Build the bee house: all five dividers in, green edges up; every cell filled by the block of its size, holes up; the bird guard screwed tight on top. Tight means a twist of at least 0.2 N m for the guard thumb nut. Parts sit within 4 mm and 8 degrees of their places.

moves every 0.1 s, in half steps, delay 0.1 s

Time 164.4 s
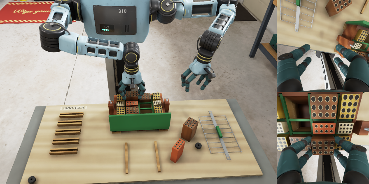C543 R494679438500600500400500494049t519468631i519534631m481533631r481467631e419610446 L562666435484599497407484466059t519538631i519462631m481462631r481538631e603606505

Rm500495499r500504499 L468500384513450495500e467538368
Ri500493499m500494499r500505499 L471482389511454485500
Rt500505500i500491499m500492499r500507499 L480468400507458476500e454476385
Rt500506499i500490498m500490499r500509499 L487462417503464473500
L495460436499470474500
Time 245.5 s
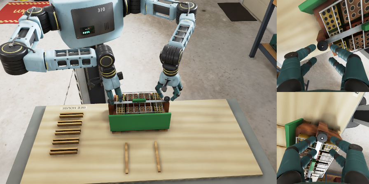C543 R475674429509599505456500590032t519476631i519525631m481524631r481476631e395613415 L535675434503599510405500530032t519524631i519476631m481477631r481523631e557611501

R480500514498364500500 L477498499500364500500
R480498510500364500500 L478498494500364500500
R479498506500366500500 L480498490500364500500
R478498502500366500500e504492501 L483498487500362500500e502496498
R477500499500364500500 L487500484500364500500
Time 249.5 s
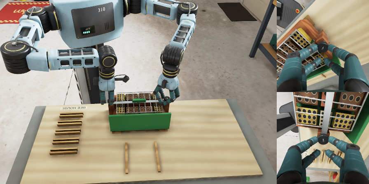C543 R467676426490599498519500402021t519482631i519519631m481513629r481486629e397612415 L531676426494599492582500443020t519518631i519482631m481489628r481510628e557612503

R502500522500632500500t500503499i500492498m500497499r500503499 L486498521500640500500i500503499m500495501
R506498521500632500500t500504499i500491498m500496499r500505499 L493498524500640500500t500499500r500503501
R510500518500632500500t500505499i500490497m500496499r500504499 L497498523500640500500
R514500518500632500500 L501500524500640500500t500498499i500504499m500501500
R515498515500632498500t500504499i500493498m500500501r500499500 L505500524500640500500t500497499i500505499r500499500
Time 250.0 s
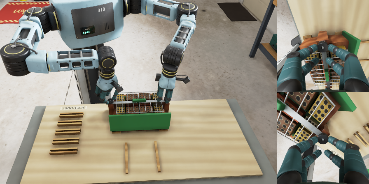C543 R468676431493599508421500438020t519483631i519519631m481511628r481489629e396614415 L529676430490599502481500402021t519519631i519481631m481483630r481516630e557613502

R517498511500632498500t500502499i500495499m500503501r500497501 L510500520500640500500i500506499m500502500r500498499
R518498507502630498500i500496499m500504501r500496501e492502500 L514498518500638500500t500496499i500506498m500503499r500497499
R517500503502622500500t500501499i500497499m500504501r500496501e494498499 L515498513500628500500
R514500499500612500500t500502500i500498500m500503501 L514498509500614500500m500501500r500499500
R511500494500592500500t500504499i500495499m500499500r500501500 L513498503500594500500t499497499i500505499m500499500r500501500
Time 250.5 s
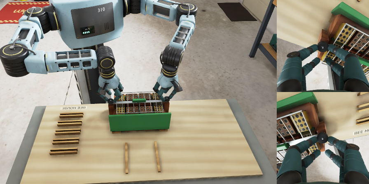C543 R472676432503599510404500529021t519481631i519518631m481514630r481486630e395615415 L532676434496599510407500464020t519518631i519482631m481486629r481514630e557613502

R507498493500572500500t500507498i500492497m500495498r500505498 L509498502500572500500i500504499e496490493
R501498494500544500500i500493498 L504498501500544500500t499498500m500498501r500502501e497490495
R497500496500522500500t500506498i500495498m500498499r500502499 Li500503499
R496500499t500505499i500496499m500501501r500499501 Lt500497499i500505499m500500501r500499500
Rt500504499i500497499m500503501r500497501 Li500504499r500499500
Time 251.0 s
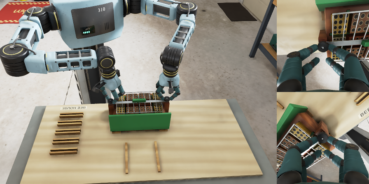C543 R474676431507599508424500565019t518482631i519517630m481510628r481489628e395614415 L534676434500599510400500504021t519519631i519482631m481484630r481515630e556611501

Ri500498499r500497501 Lt500497499i500503499m500499500r500501500
Rt501503499i500499500m500503501r500497501
Li500502499m500498500
Ri500498499 Lt500498499
Rt500504499i500497499m500499500r500501500 L496498501t500497499i500504499m500501500
Ri500496499 Lt500496499i500505499m500502499r500498499
Rt500505499 Lt500495499i500508498m500505499r500495499
Lt500494499
Rt501504499i500498499 Lt500495499m500503499r500497499
Rt501503499m500502500r500499500 Lt499496499i500506498m500499500r500501500
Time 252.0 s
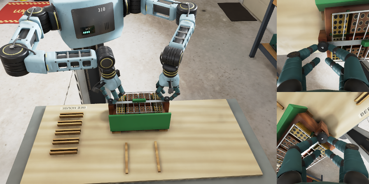C543 R474676431507599508424500565020t518481631i519517631m481513630r481487630e395614415 L534676434500599511400500504020t519518631i519482631m481486630r481513630e556611501

Rt501510497i500489496m500492497r500508497 L496498501500502500500t499490496i500516494m500508496r500492496
Rt500520491i500474487m500478488r500522488 Lt500480491i500530485m500522488r500478488
Rt500529484i500462476m500466477r500534477 Lt500471484i500542472m500534477r500467477
R496498499498502500500t500529484i500462475 L496498501500502500500m500528480r500473480
Rt501529484i500461474m500472479 Lt499471484i500542471r500473480
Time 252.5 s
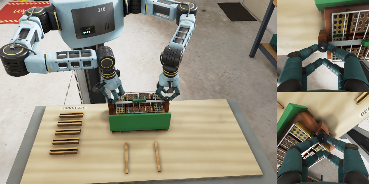C543 R475676431507599508424500565015t518484630i519516630m481505626r481495626e395614415 L534676434500599511400500505017t519516630i519483631m481495626r481505626e556611501

R493498497t501528485m500473480
R493498497500502500500 L498498500500502500500
hold
L498498500500504498500
hold
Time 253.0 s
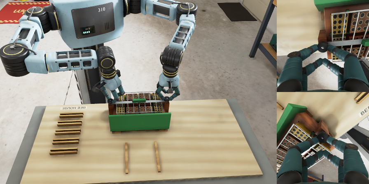C543 R475676431507599508426500567015t518484630i519515630m481505626r481495626e395614415 L534676434500599511400499506017t518516630i519483631m481495626r481504626e556611501

R493498497498508500500 L498498500500510500500
R495498495498522500500 L500498502500522500500
R497498495498538500500 L502498502500538500500
R498498492500552500500 L504498499500552500500
R498498490500562500500 L506498499500562500500
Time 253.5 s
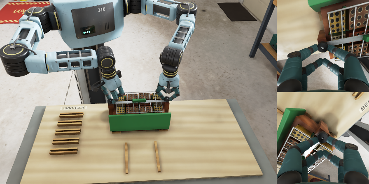C543 R475676430508599507436500577015t518484630i519515630m481505626r481495626e395615415 L534676434502599510402500521017t518516630i519483631m481495626r481504626e556611501

R498498490500570500500 L507498496500570500500
R496498491498568500500 L505498497500568500500
R494498491498562500500 L505498495500560500500
R493498493500546500500 L502498498500544500500
R491498498500526500500 L500498498500526500500
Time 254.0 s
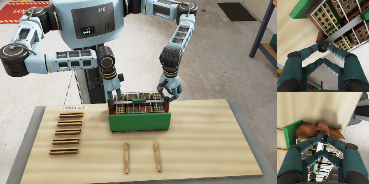C543 R476676428511599502478500598015t518484630i519515630m481505626r481495626e395615415 L536676433506599508423499564017t519517630i519483631m481495626r481504626e556611501

hold
hold
hold
Rt501522490i499470483m500478486r500521486 L498498500500514498500
Rt500508497i500489496m500492496r500508496 L500498498500526500500
Rt500499500i500501500m500501500r500499500 L500498498500532500500
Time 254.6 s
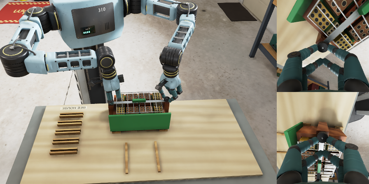C543 R476676428511599502485500599015t518483630i519515630m481505626r481495626e394615415 L537676433507599508429500570017t519517630i519483631m481495626r481504626e556611501

R492498502500498500500t500497500i500503500m500503500r500497500 L500498498500528500500
R492498502t500496500i500505500m500505500r500495500 L498498498500518500500
Rt501495500i500507500m500512502r500489502
R496498503500498500500t501495500m500513503r500487503 L496498501500504500500
Ri500504501m500512504r500488504
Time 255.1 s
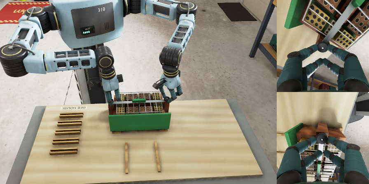C543 R475676428511599502485500599026t518477630i519520630m481511627r481489627e394615415 L537676432508599507441500581017t519516630i519483631m481495626r481504626e556611501

R498498502498498500500t501500501
R498498500498494500500m500505502r500495502 Lt500472485
R496496503500480500500
R497496507500464500500t500501500m500502500
R496498509500454500500
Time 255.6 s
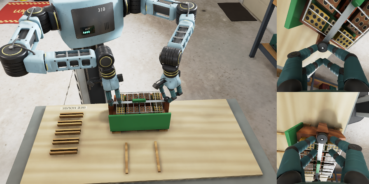C543 R475675428511599501482500598033t519475631i519524631m481523631r481477631e394615415 L537676432509599506441500581017t519516630i519483631m481495626r481504626e556611501

R495502507500452500500
R495504505500466500500
R495502503500482500500
R496500503
hold
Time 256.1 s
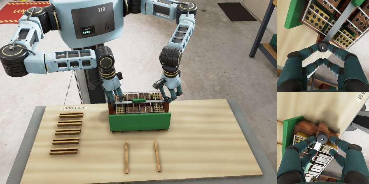C543 R475676429509599505454500589032t519476631i519524631m481524631r481477631e394615415 L537676432509599506442500581017t520516630i519483631m481495626r481504626e556611501

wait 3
R496500501
hold
hold
R493500497t500505500i500495500m500495500r500505500
hold
R493500497500502500500t500505500i500495500m500495500r500505500
Rt500506500i500495500m500495500r500505500 Li500543470
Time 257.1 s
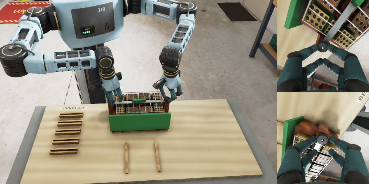C543 R475676429509599505453500589026t519479631i519521631m481521631r481479631e394615415 L537676432508599506442500581017t520516630i519483631m481495626r481504626e556611501

Rt500500499i500495500m500495500r500505500
R498498500500502500500t500500499i500498500m500495500r500505500
Ri500500499m500495500r500505500
Rm500495500r500505500
R498498500500502500500t499500500m500495500r500505500
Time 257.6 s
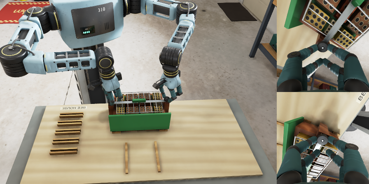C543 R474676429509599505455500589022t519480631i519518632m481515631r481486631e394615415 L537676432508599506442500581017t520516630i519483631m481495626r481504626e556611501

Rm500495500r500505500
R496500501500502500500m500495500r500505500
R496500501500502498500i500501500m500495500r500505500
Rt501500500i500499500m500499500r500501500
R498498500500502500500t501512496i500483494m500484492r500516491
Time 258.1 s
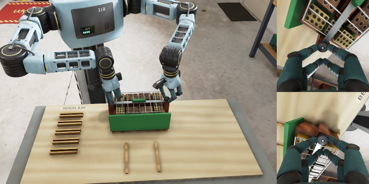C543 R474676429509599505456500590023t518480631i519520631m481508631r481493631e394615415 L537676432508599506442500581017t520516630i519483631m481495626r481504626e556611501

R498498500500502500500t501522490i500467483m500470479r500530479
Rt500529485i500459473m500462468r500538468 Lt498472486i501543470
R498498500500502500500 Li501543470
Rm500464470 L496498501i501543470
R498498502500502500500 Li501543469
R498498502500504500500 L496498501500506500500i501543469
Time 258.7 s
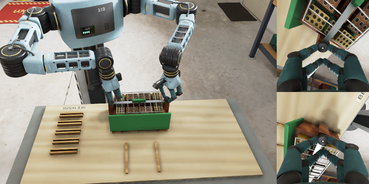C543 R474676428509599505457500590017t518483630i519517630m481505630r481496630e394615415 L537676432509599506442500581017t519517630i519483631m481495626r481504626e556611501

R498498500500516500500 L498498498500518500500i501543469
R500498498500528500500 L500498498500530500500i501543469
R500498498500532500500e502494500 L500498498500532500500i501543469
R500498498500528498500 L498498498498528500500i501543469
R502498500500518498500 L496498499498518500500i501543469
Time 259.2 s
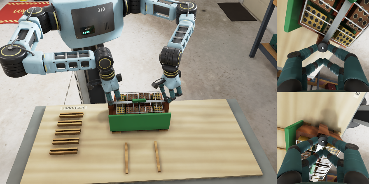C543 R474676428510599504469499595016t519484629i519516630m481505630r481496630e393615415 L537676432510599506452500588018t519517630i519483631m481495626r481504626e556611501

Li501543469
Lt501473486i501542470
Li501542469
L492498500500502502500
hold
Rt500525487i500460473
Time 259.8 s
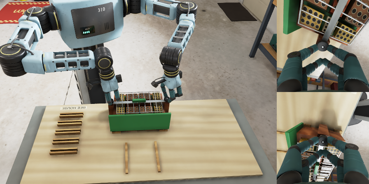C543 R474676427510599503476499597016t519484629i519516630m481505630r481496630e393614415 L538676432510599505458500591016t518516630i519483631m481495626r481504626e557611501

Rt500519491i500468481m500471479r500529479 Lt500479490i501534479m500521486r500479486
R500496502t500507498i500488496m500489495r500511495 L492496500t500493497i500513495m500508496r500492496
Rt500499500i500501500m500501500r500499500 L494496499t500501500i500499500m500499500r500501500
Rt500497500i500503500m500503500r500497500 Lt500503500i500497500m500497500r500503500
Rt500495500i500504500m500505500r500495500 Lt500504500i500496500m500496500r500505500
Rt500482500i500517499m500523500r500476500 Lt500516500i500484500m500480503r500520503
R496498501t500481501i500520500m500524501r500476501 Lt501519500i500483500m500479504r500522504
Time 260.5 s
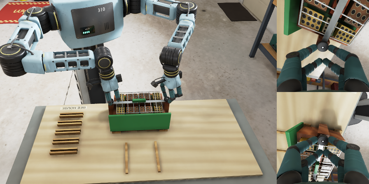C543 R474676427511599503476500597023t519481630i519520631m481508630r481492630e393614415 L538676431510599505459500591024t518519631i519479631m481492627r481508627e556611501

Rt500490501i500512500r500480500 L498498502t501511500i500490499m500481503r500520503
R496496501t500499501i500502500m500510500r500490500 L498494502t500502500i500497500m500489502r500512502
R498482502 L498480502m500494501
R498462502r500498500 L498462502
R494434501 L501434506m500498500r500502500
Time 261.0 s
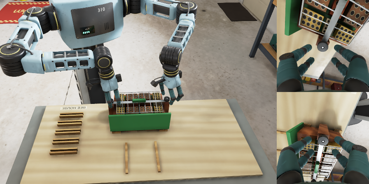C543 R474675427511599503476500597051t519466631i519534631m481532631r481468631e393614415 L537675431509599505459500591051t518534631i519466631m481470631r481531631e556611501

R485414499 L503414516m500498500
R456408495 L513406542r500501500
R427414490 L523414571
R399440486 L532440598
R387468484500500502500 L535468609
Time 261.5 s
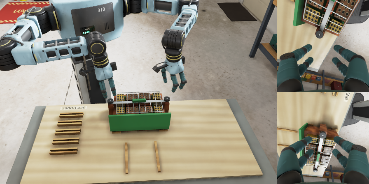C543 R468658426511599503476500597050t519467631i519533631m481532631r481467631e386607415 L540658437509599504459500591050t518533631i519467631m481467631r481533631e560604508

R393490485 L533490603
R409498486 L528496586
R443500491 L517500556
R471502496
hold
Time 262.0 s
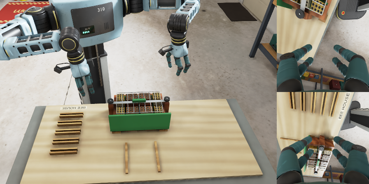C543 R448654423511599502476500597050t519467631i519533631m481533631r481467631e366607421 L546654457510599503459501591050t518533631i519467631m481467631r481533631e566605527

hold
hold
hold
R499498504 L498498502
L500498502
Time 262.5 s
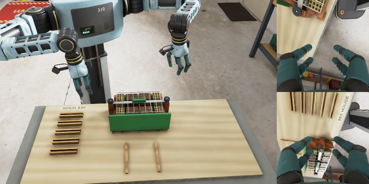C543 R447655423510599503476500597050t519467631i519533631m481533631r481467631e365608421 L547654457509599505459500591050t518533631i519467631m481467631r481533631e566605527

hold
hold
hold
hold
hold
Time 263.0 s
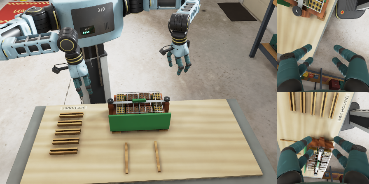C543 R447654423510599503476500597050t519467631i519533631m481533631r481467631e365607421 L547654457509599505459500591050t518533631i519467631m481467631r481533631e566605527

hold
hold
hold
hold
hold
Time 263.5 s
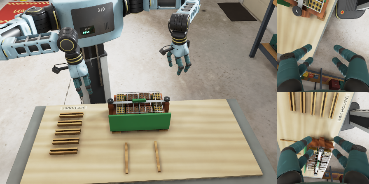C543 R447654423510599503476500597050t519467631i519533631m481533631r481467631e365607421 L547654457509599505459500591050t518533631i519467631m481467631r481533631e566605527

done
